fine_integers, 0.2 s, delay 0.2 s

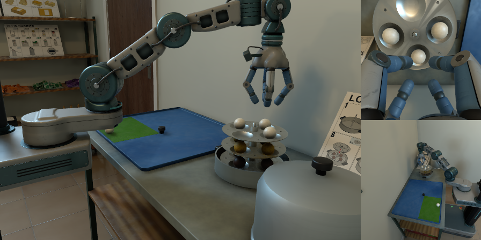R 632 -324 1044, 0 0 -100, 71 70 0, 44, tips 0 -32 157, 32 0 157, 0 32 157, -32 0 157. Base. Camera -79 -905 1243, 54 79 -29, 83 -56 1
63161,-32400,104373,-12124,-28982,-12,4441,0,-3173,15707,3156,0,15714,0,3168,15747,-3165,0,15748,0,0,0

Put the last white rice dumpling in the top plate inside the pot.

66666,-23768,103620,-12116,-28991,5,4450,0,-3178,15704,3168,0,15709,0,3182,15743,-3154,0,15753,-3,0,4
